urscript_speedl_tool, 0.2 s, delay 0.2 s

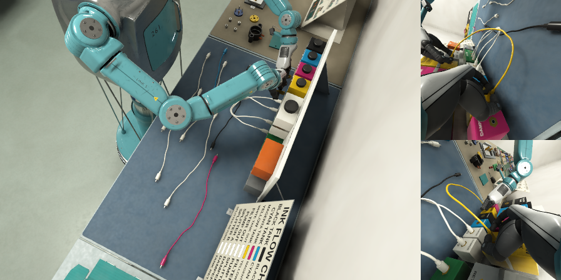R 305 942 645, 40 90 -19, 43 0 90, 4, tips 19 33 106, 18 60 109, 6 46 62. L 371 1036 789, 43 88 -20, 43 0 90, 5, tips 20 -33 106, 18 -60 108, 6 -46 63. Base. Camera 1088, 5 90 43, 100 -6 0

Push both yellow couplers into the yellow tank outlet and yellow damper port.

speedl(in_tool([0.000, 0.000, -0.003, 0.00, -0.03, 0.00]), a=5) # right
rq_move(234) # right
set_thumb([-0.005, 0.005, 0.001]) # right
set_index([-0.002, 0.005, -0.001]) # right
set_middle([0.000, -0.007, 0.034]) # right
speedl(in_tool([0.000, 0.000, -0.002, 0.01, -0.02, -0.01]), a=5) # left
rq_move(235) # left
set_thumb([-0.008, 0.000, -0.001]) # left
set_index([0.000, 0.000, 0.000]) # left
set_middle([0.000, 0.005, 0.027]) # left
set_base([0.000, 0.000, 0.00])
